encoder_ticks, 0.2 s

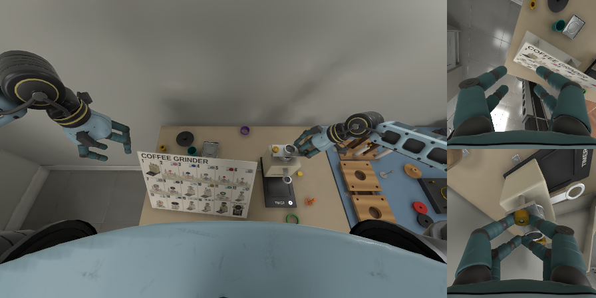R joints 55 79 -84 108 -87 46 49, 431 -299 958, 19 38 -91, -88 48 1, 17, tips 18 -16 130, 19 17 131, -19 5 127, -19 -5 127. L joints 98 88 -95 137 -87 92 -21, 332 297 1125, 0 0 -100, 35 -94 0, 44, tips 19 30 131, 19 -30 131, -19 -31 131, -19 30 131. Torso joints 842. Base. Head 0 62. Camera 118 0 1523, 47 0 -88, 0 -100 0
2679,2952,1097,3272,1059,2566,2605,17,18,-16,130,19,17,131,-19,5,127,-19,-5,127,3162,3045,973,3605,1055,3096,1814,44,19,30,131,19,-30,131,-19,-31,131,-19,30,131,842,0,0,2048,2047,2752

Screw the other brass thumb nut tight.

2684,2954,1092,3327,891,2571,2929,2,18,13,114,19,-25,101,-19,-24,105,-19,25,104,3162,3046,973,3606,1055,3095,1815,45,19,31,131,19,-31,131,-19,-31,131,-19,31,131,842,0,0,2048,2046,2752
